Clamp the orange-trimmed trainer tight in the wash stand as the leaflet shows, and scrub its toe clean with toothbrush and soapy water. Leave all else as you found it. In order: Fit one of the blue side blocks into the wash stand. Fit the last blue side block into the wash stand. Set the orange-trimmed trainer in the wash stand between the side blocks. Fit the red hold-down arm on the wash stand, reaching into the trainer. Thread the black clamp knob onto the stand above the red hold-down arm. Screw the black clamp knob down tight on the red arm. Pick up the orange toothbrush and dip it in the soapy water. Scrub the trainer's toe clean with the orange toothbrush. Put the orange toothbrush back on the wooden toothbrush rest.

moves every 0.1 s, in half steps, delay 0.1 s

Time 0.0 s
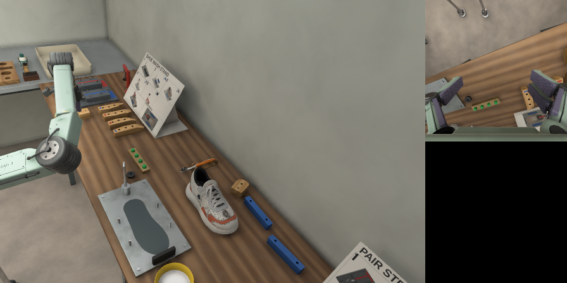C538 R383680496500600500478500598120e406655416

hold
R500494500
R500480500e500482500
R500466500e500464500
R500458500e500456500
R500464500e502462499
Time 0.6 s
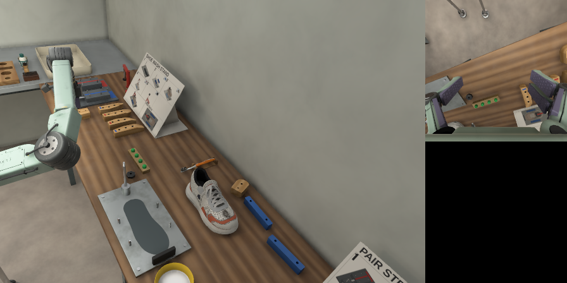C538 R383675496500600500478500598120e405651416

R500474500e501472497
hold
hold
hold
hold
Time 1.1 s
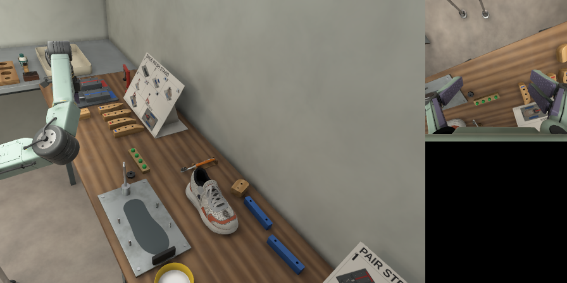C538 R383670496500600500478500598120e406645416

R500498500506496506460e500498483
R498500501515492512460e502500463
R499500503523488518460
R499498503528486520460e514534449
R501500502528486520460e509526446
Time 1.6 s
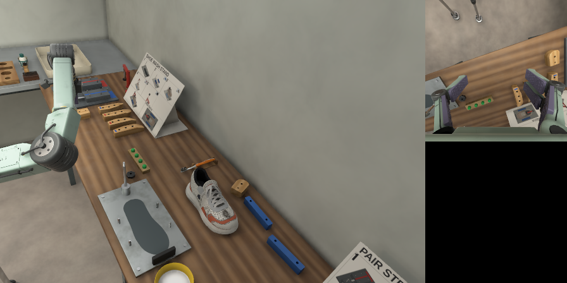C538 R383670496490599512472485595103e406647410

R498500501523488518460
R498500501517492513460
R500500500511496509466
R500498500506498504500
hold
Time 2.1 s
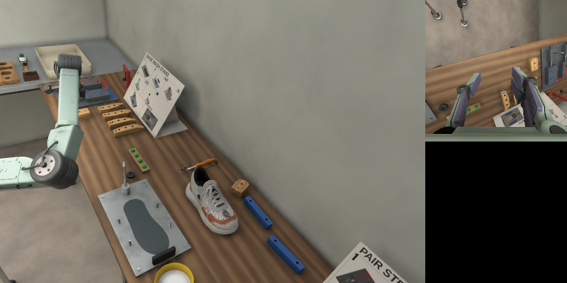C538 R383670496477593527468466588057e409655401

hold
hold
hold
B503498499
B509494497
B516490495
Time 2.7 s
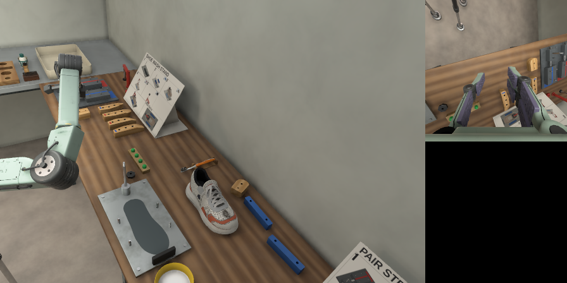C538 R384670496477593527468466588046e409656400

R502502499 B523486492
B529482490
B534478488
B539475487
R502500499 B544471485
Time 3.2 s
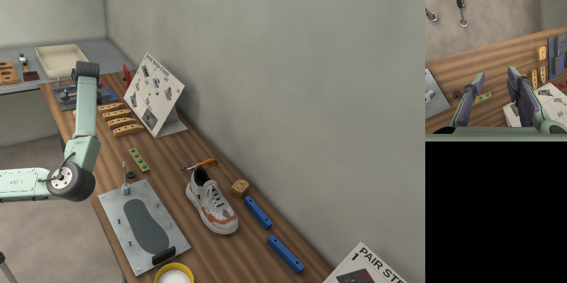C538 R403670486478593528471466590046e424655391

B548468483
B551466482
B555465481
B559463480
B559462480
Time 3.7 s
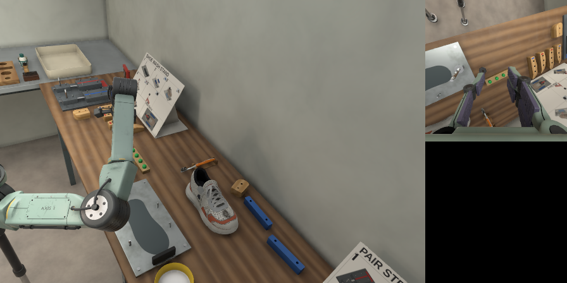C538 R436670467480593529476466591046e453655369

B560460480
B560460480
B559461479
B558463480
B557463480
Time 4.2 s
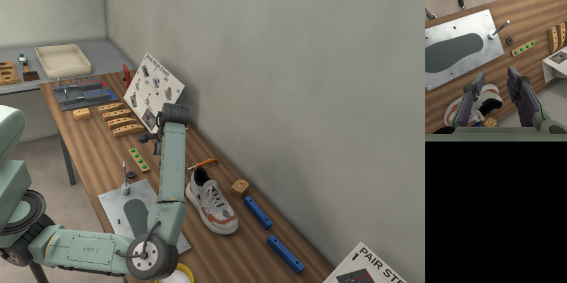C538 R481670436482593531484466593046e486656341

B554465481
B551466482
B548469484
B543472486
B539475487
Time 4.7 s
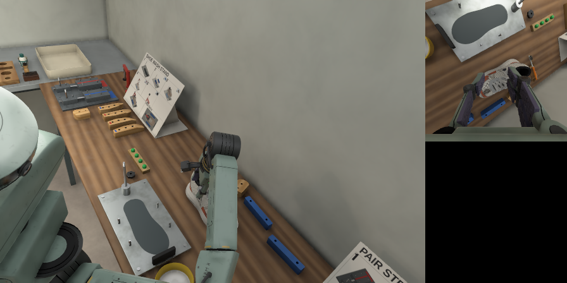C538 R514670409484593532490466594046e514656313

B533479488
B528482490
B521487493
B515491495
B509495497
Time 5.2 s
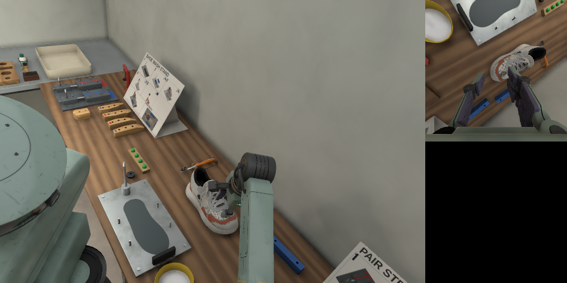C538 R532670394485593533494466594046e529656296

hold
hold
hold
hold
hold
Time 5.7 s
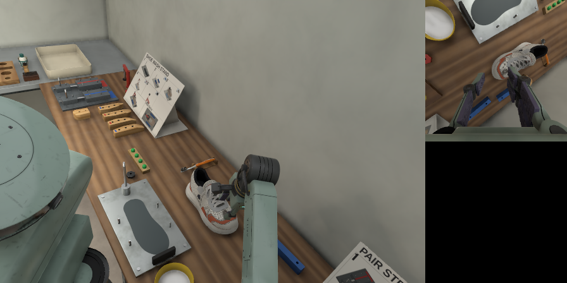C538 R533670393485593533494466594046e531656294

R513510514496512501500
R530522532490528501500
R549538551484542501500
R562548563482554502500
R571554571479562501500
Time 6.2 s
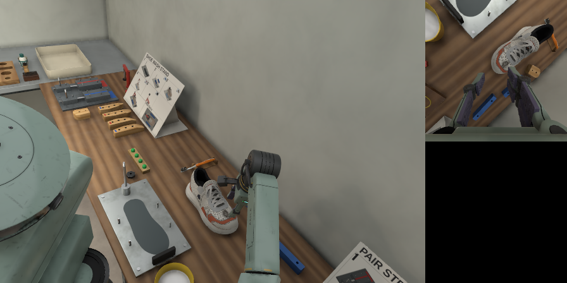C538 R541676401491596527517475595046e532652299

R571554573479564501500
R572554575479566501500
R574556574479566501500
R571556573479562501500
R568556570481556500500
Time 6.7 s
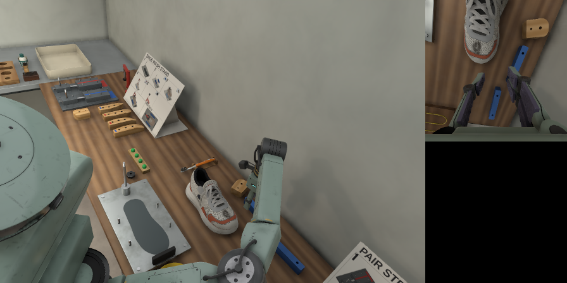C538 R558689418498599511564493576046e534647327

R559556560487540498500
R547554550492524496500
R533542535497512497500
R520528523
R512514511
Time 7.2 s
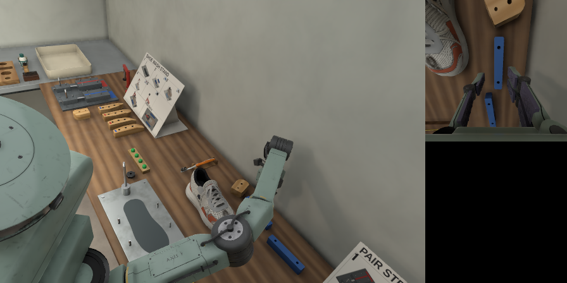C538 R573703433499600499585501552046e532653353

hold
hold
R500500500
R498504501500500500492
R498518501
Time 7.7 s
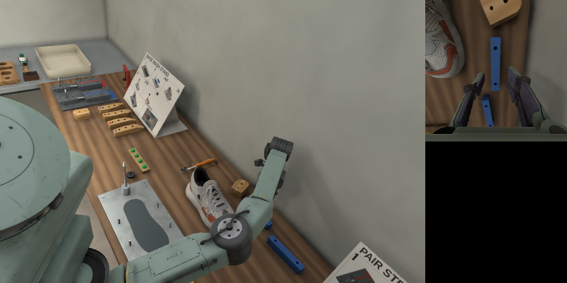C538 R574705434500600500585500552046e531655355

R496534501
R496546501
R496550501502500499500
R498546501
R500542500
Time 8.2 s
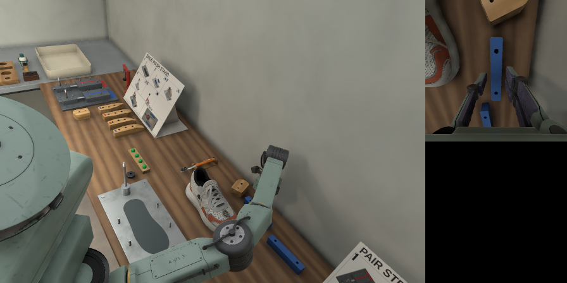C538 R573715434500600500585499552038e533659353

R500534500
R500526500
R500512500
hold
hold
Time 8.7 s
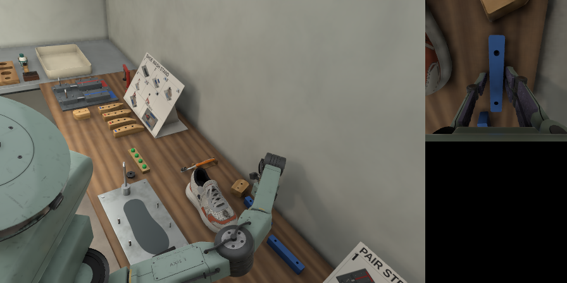C538 R573722434500600501585499552038e534662352

R500500500500500500474
hold
hold
hold
hold
hold
